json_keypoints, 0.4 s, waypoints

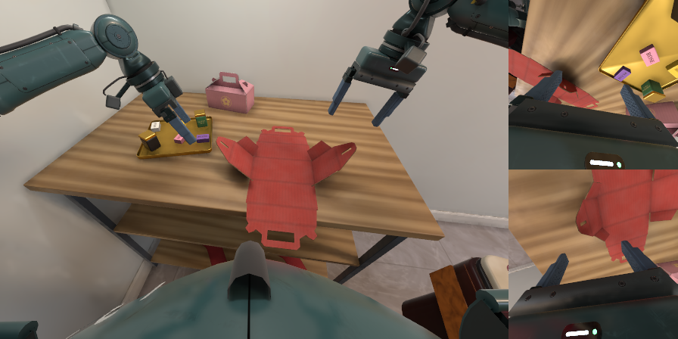R 488 -240 959, 3 20 -98, 15 97 20, 98. L 522 164 907, 5 -37 -93, 93 35 -9, 109. Base. Head -1 46. Camera 110 -2 1176, 69 -1 -72, -2 -100 0
{"right": {"points": [484.2, -263.8, 1076.9, 479.3, -297.6, 947.6, 497.2, -183.1, 971.0]}, "left": {"points": [516.6, 208.3, 1018.2, 582.4, 185.9, 901.2, 462.3, 141.3, 912.9]}, "base": [0.0, 0.0, 0.000], "head": [-0.019, 0.805]}

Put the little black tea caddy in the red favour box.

{"right": {"points": [508.3, -301.8, 1082.4, 499.7, -361.0, 962.8, 517.8, -244.2, 962.0]}, "left": {"points": [548.1, 273.8, 1023.9, 582.7, 276.5, 903.2, 526.0, 230.0, 908.3]}, "head": [-0.019, 0.804]}
